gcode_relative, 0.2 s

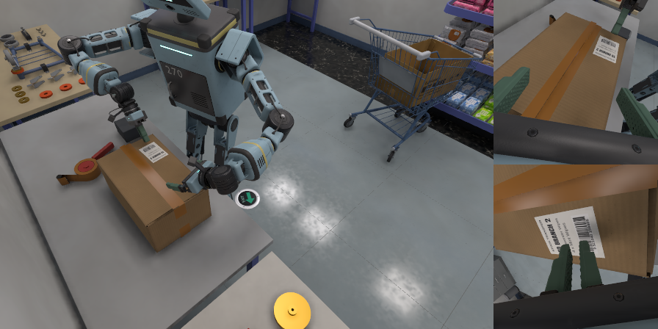R 371 -4 237, 16 51 -85, -24 -81 -53, 11. L 491 314 315, 0 -91 -42, -100 0 0, 110. Base. Camera 952 876 1098, -58 -37 -73, -53 85 -1

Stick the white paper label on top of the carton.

T1 G91 G1 X-4.9 Y-17.9 Z30.7 A-0.1 B0.1 C0.0 S29.5
T2 G91 G1 X3.9 Y21.3 Z7.1 A0.0 B0.0 C0.0 S110.0
